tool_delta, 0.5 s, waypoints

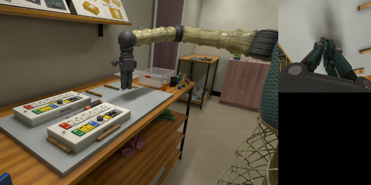R -54 264 832, 1 100 1, -41 0 91, 7. Base. Camera 1138, 2 34 94, 100 -5 0

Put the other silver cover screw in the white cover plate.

R563392499500500457493 B500500500
